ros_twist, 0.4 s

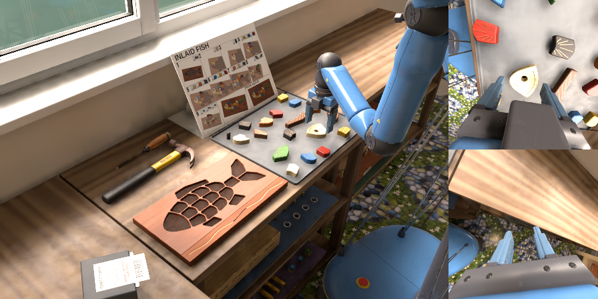R 443 -292 200, 47 -10 -88, 64 -65 42, 42. L 417 129 48, 0 0 -100, 98 18 0, 76. Base. Camera -441 1143 876, 66 -47 -59, -58 -82 1

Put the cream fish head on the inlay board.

right_twist: {linear: {x: 0.000, y: 0.000, z: 0.000}, angular: {x: 0.00, y: 0.00, z: 0.00}}
right_gripper: {position: 0.042}
left_twist: {linear: {x: 0.003, y: -0.002, z: -0.030}, angular: {x: -0.01, y: 0.03, z: -0.06}}
left_gripper: {position: 0.076}
cmd_vel: {linear: {x: 0.000, y: 0.000}, angular: {z: 0.000}}
